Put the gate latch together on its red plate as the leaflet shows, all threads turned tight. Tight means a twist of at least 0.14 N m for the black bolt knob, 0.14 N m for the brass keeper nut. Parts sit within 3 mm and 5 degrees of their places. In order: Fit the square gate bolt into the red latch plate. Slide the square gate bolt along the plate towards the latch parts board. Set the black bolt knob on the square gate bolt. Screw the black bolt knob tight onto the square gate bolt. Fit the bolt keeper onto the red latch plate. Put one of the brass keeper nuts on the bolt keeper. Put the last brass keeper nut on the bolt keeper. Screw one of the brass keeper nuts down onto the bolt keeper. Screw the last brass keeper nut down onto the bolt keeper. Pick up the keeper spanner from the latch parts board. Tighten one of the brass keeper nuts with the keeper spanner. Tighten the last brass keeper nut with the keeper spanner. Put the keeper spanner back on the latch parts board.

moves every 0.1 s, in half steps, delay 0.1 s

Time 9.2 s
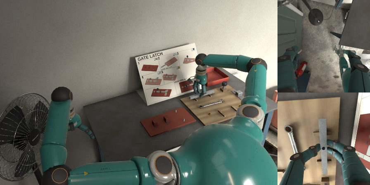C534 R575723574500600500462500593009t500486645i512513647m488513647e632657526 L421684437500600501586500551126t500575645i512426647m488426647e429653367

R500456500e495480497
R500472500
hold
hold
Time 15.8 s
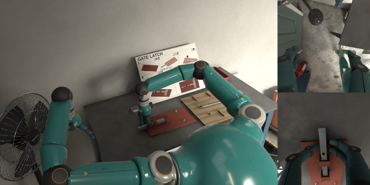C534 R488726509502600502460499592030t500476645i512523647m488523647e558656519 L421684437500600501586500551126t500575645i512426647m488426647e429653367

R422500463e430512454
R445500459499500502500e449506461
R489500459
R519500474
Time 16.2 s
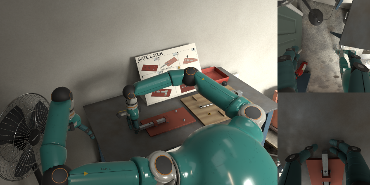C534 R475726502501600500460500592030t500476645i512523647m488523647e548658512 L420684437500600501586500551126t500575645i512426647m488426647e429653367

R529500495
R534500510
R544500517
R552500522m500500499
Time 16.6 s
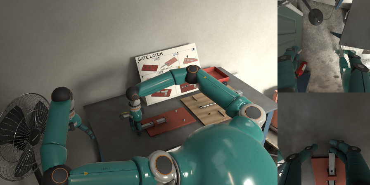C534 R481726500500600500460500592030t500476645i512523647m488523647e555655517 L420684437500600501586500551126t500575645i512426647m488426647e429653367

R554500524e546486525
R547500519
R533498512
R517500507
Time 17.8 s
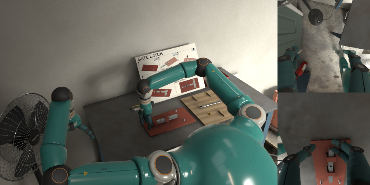C534 R492719505500600500460500592045t500468646i512530646m488530646e565651521 L421684437500600501586500551126t500575645i512426647m488426647e429653367

R532432524500484500500e537466503
R565452543500470500500
R589474558500460500500
R597492567500456500500
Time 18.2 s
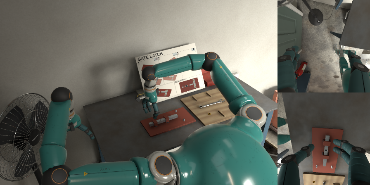C534 R505705513500600500443500582050t500466645i512533647m488533646e579645524 L421684437500600501586500551126t500575645i512426647m488426647e429653367

R602502570498454499500e605510526
R604500568498454499500
R604500568501454498500
R602502567501454498500
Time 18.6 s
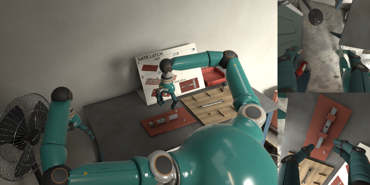C534 R524706527500600500421500562050t500466645i512533647m488533646e596646529 L420684437500600501586500551126t500575645i512426647m488426647e429653367

R601500569500454500500e594514495
R601500569500452500500e589512489
R602498567500452500500e584516486
R604498568498454499500e577512481
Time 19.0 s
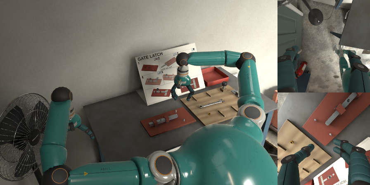C534 R549706544499600500404499526050t500466645i512533647m488533646e622651528 L421683437500600501586500551126t500575645i512426647m488426647e429653367

R602500570499454497500
R602500570501452498500
R602502567500452500500
R604500568500452500500
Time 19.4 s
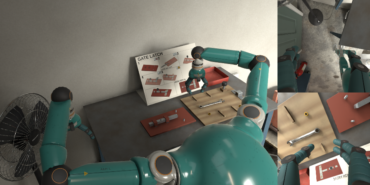C534 R571706559500600500400500492050t500466645i512533647m488533646e636654523 L421684437500600501586500551126t500575645i512426647m488426647e429653367

R604500568500452500500
R602498570500452500500
R601500569501452498500e519502489
R601500569501452498500e513502492
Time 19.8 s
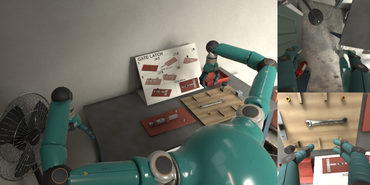C534 R593706575500600500409500458050t500466645i512533647m488533646e643656520 L421683437500600501586500551126t500575645i512426647m488426647e429653367

R597498567500454500500e503504499
R595500563500456500500e495504504
R579500552500464500500e490506508
R557500537501474498500
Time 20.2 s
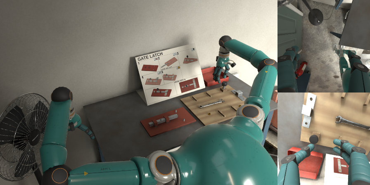C534 R611706587499600499424499435050t500466645i512533647m488533646e643657520 L421684437500600501586500551126t500575645i512426647m488426647e429653367

R527500520501484498500
hold
R500500500
hold
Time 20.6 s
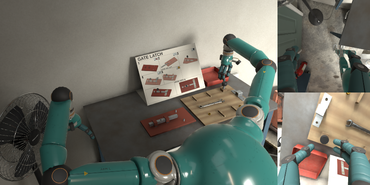C534 R616706591500600500431500428050t500466645i512533647m488533646e641658522 L420684437500600501586500551126t500575645i512426647m488426647e429653367

R500502500
R500514500
R501528498
R502538497
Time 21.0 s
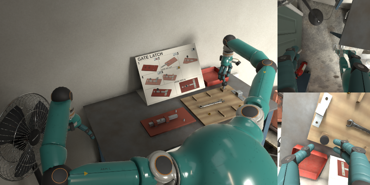C534 R616709591500600500431500428050t500466645i512533647m488533646e642659521 L420684437500600501586500551126t500575645i512426647m488426647e429653367

R502540497
R501538498
R498530499
R500516500
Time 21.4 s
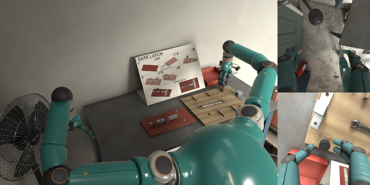C534 R617716591500600500431500428050t500466645i512533647m488533646e643661521 L421684437500600501586500551126t500575645i512426647m488426647e429653367

hold
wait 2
Rt500508500i500491500m500492500
Rt500512500i500488500m500488500
Rt500512500i500488500
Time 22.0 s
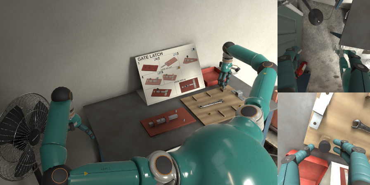C534 R617717591500600500431500428044t500469646i512530647m488530646e644661521 L421684437500600501586500551126t500575645i512426647m488426647e429653367

Rt500512500i500488500m500488500
Rt500504499i500497499m500498500
Rt500514495i500489496m500490497
Rt500525487i500481491m500481492
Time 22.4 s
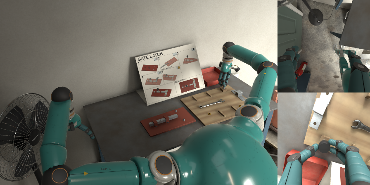C534 R617717591500600500431500428025t500479646i512520647m488521647e644661521 L421684437500600501586500551126t500575645i512426647m488426647e429653367

Rt500531483i500475489m500475489
hold
Ri500474489m500475489
Rt500529485
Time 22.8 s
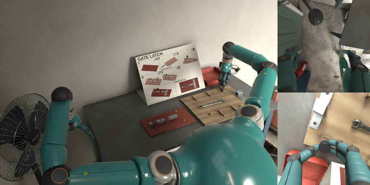C534 R617717591500600500431500428021t500482644i512519646m488520646e644661521 L421684437500600501586500551126t500575645i512426647m488426647e429653367

R500500500
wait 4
R500492500
R500480500
R500470500
R500466500
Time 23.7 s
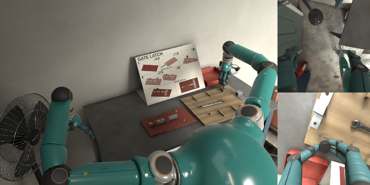C534 R617714591500600500431500428021t500482644i512519646m488520646e643660521 L421684437500600501586500551126t500575645i512426647m488426647e429653367

R499474502
R500488500
hold
R500500500
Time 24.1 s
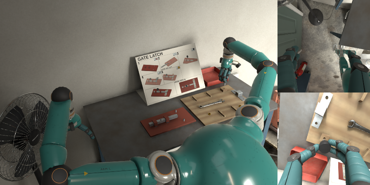C534 R617710591500600500431500428021t500482644i512519646m488520646e643659521 L421684437500600501586500551126t500575645i512426647m488426647e429653367

hold
R490498493500496500500
R473492482500486500500
R450490467500472500500
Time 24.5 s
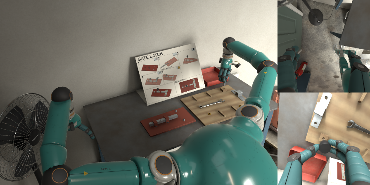C534 R615710590500600500433500426021t500482644i512519646m488520646e643659521 L421684437500600501586500551126t500575645i512426647m488426647e429653367

R424494452500458500500e505486492
R407498441499450502500
R400500437497448501500
R399500436497446501500
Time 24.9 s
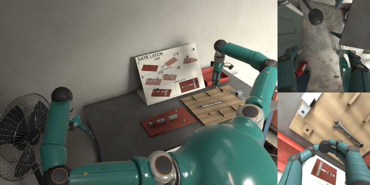C534 R596709577501600500464500407021t500482644i512519646m488520646e644657520 L421684437500600501586500551126t500575645i512426647m488426647e429653367

R399500436499446502500
R400500437499446502500
R397502435497444501500e461492520
R397500435497444501500
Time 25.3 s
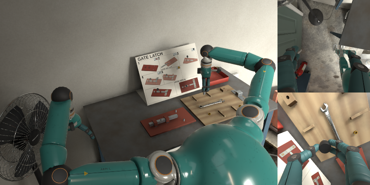C534 R577709564501600500499500400021t500482644i512519646m488520646e640657522 L421684437500600501586500551126t500575645i512426647m488426647e429653367

R399498436497446501500
R399500436497446501500
R399500436499444502500e431496524
R399500436499446502500e426494521
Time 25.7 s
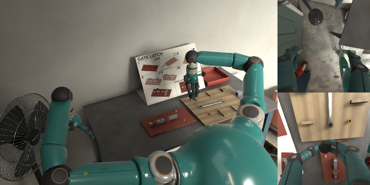C534 R555709549502600499540499408021t500482644i512519646m488520646e627656527 L421683437500600501586500551126t500575645i512426647m488426647e429653367

R400500434499446502500e419494518
R397502435497446501500e411498516
R399500436500446500500e404500511
R400500437500446500500t500528486m500474489e403504506
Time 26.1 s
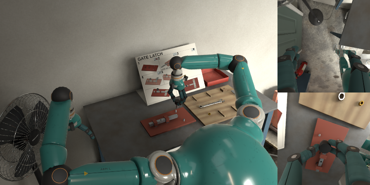C534 R531709533502600500576498436021t500482644i512519646m488520646e604655532 L421684437500600501586500551126t500575645i512426647m488426647e429653367

R402500438499446502500e403502498
R416502445499454502500e413502493
R433498456500466500500e430500490
R460500474500478500500e455500492
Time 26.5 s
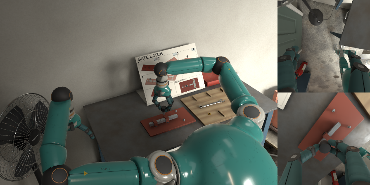C534 R512709521503600501594498465021t500482644i512519646m488520646e585655530 L420684437500600501586500551126t500575645i512426647m488426647e429653367

R485502490
hold
hold
hold
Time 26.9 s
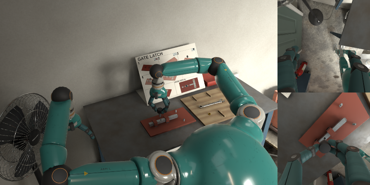C534 R511709519502600501595498469021t500482644i512519646m488520646e583655530 L421683437500600501586500551126t500575645i512426647m488426647e429653367

R503512499499500502500
R506524499499500504500
R506524499
R503518499
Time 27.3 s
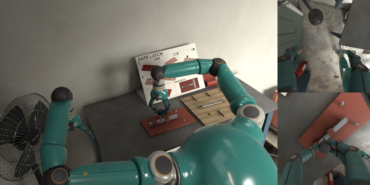C534 R511713519500600500595500469021t500482644i512519646m488520646e585657531 L421684437500600501586500551126t500575645i512426647m488426647e429653367

R500514500
R498510499500508500500
R500506500500548500500
R501502503500592500500e504490498
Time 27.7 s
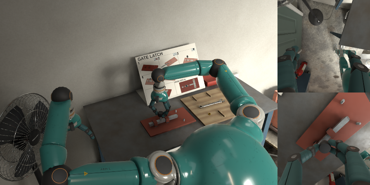C534 R511715519500600500593500463021t500481644i512519646m488520646e585658531 L421684437500600501586500551126t500575645i512426647m488426647e429653367

R502500504500614500500
R502500504500618500500e508480496
R503500502499618502500
R503500502499618502500
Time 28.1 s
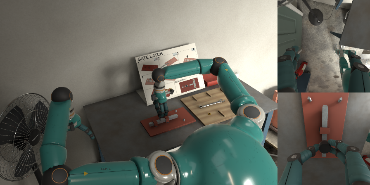C534 R511715520500600499535499407021t500481644i512519646m488520646e586656530 L420684437500600501586500551126t500575645i512426647m488426647e429653367

R503500502500616500500e509484497
R504500501500616500500
R503500499500618500500e506480494
R503500499498616499500
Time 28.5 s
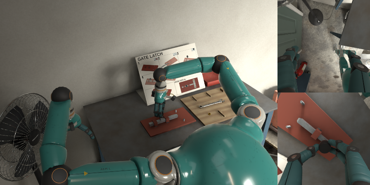C534 R512715520498600499442498418021t500481644i512519646m488520646e588652529 L421684437500600501586500551126t500575645i512426647m488426647e429653367

R504500498500618500500e504480493
R502500497500618500500
R502500497499618502500e501478491
R502500497499616502500
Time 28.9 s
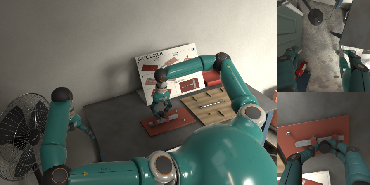C534 R513715519496600500400496492021t500481644i512519646m488520646e588648528 L421684437500600501586500551126t500575645i512426647m488426647e429653367

R501500496498616499500e495476489
R499500497498616499500
R498500496500618500500e490474486
R498500496500618500500
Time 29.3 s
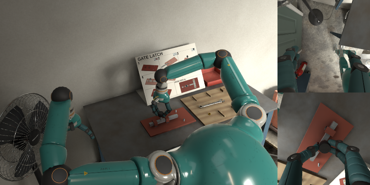C534 R513715519497600502430496571021t500481644i512519646m488520646e587642526 L421684437500600501586500551126t500575645i512426647m488426647e429653367

R498500496498616499500e488476485
R497500498497616501500
R497500498499618502500t500528486m500474488
R497500498500618500500e485476483
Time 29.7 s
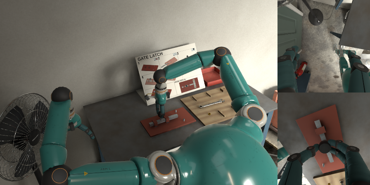C534 R512715519498600503498497600021t500481644i512519646m488520646e586639523 L421684437500600501586500551126t500575645i512426647m488426647e429653367

R496500499498616499500
R496500499498610499500e483476482
R498500499500570500500
hold
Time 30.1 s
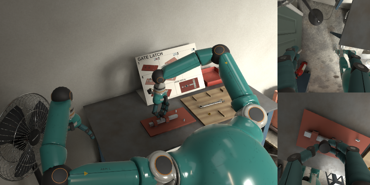C534 R512715519500600503571498570021t500481644i512519646m488519646e582634520 L421683437500600501586500551126t500575645i512426647m488426647e429653367

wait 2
Rt500515494i500487496m500486495
Rt500500499i500499500m500499500
Rt500499500i500501500m500501500
Rt500498500i500503500m500503500
Rt500497500i500503500m500504500
Rt500495500i500505500m500505500
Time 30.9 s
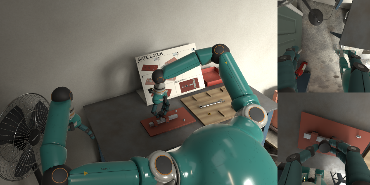C534 R511715519500600503574498567026t500479644i512521646m488522646e582633519 L421684437500600501586500551126t500575645i512426647m488426647e429653367

Rt500494501i500505500m500505501
Ri500505500m500503500
Ri500502500
hold
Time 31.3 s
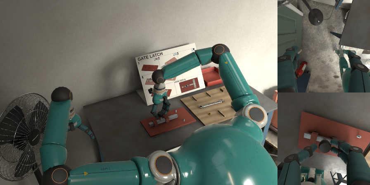C534 R512715518500600503574498567036t500473645i512526646m488527646e582633519 L421684437500600501586500551126t500575645i512426647m488426647e429653367

R499500502497476501500
R498500503496430499500
R499500504496398499500e508526517
R502500501497388501500
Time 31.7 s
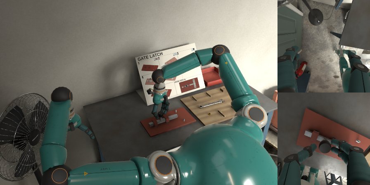C534 R511715519500600501556499583038t500472645i512527646m488527646e583636521 L421684437500600501586500551126t500575645i512426647m488426647e429653367

R503500499499388502500
R503500499499386502500e506522513
R502500501500388500500
R502498501500386500500
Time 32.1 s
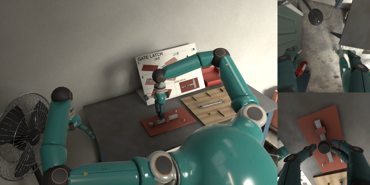C534 R512715519500600500466500594038t500472645i512527646m488527646e585642525 L421683437500600501586500551126t500575645i512426647m488426647e429653367

R503500502498386499500e505520511
R503500502497386501500
R501500503499386502500e502518508
R501500503499386502500
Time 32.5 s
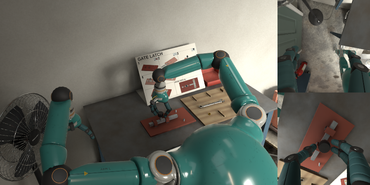C534 R512715519500600500407500537038t500472645i512527646m488527646e586647527 L421684437500600501586500551126t500575645i512426647m488426647e429653367

R499500502500388500500
R499500504500386500500e503516507
R498500503499386502500
R499498502499386502500e499512504
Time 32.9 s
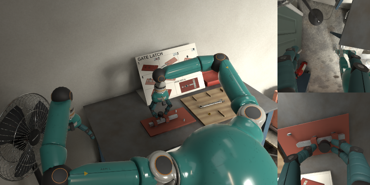C534 R512715520500600500411500455038t500472645i512527646m488527646e586651529 L421684437500600501586500551126t500575645i512426647m488426647e429653367

R499500502500386500500
R497498501500386500500
R497502501500386500500e497518505
R497500501499386502500
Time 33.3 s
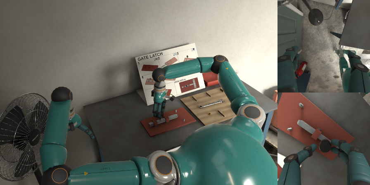C534 R512715520500600500474500403038t500472645i512527646m488527646e586654530 L421684437500600501586500551126t500575645i512426647m488426647e429653367

R497500501499386502500e498512503
R497500501500386500500
R498500499500386500500
R499500497498386499500e498514503
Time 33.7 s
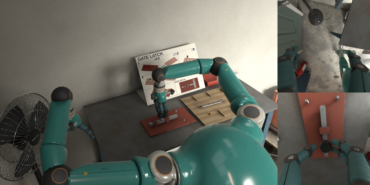C534 R511715520500600500556500417038t500472645i512527646m488527646e585658531 L421683437500600501586500551126t500575645i512426647m488426647e429653367

R498498499500412500500
R498500499500456500500
hold
hold
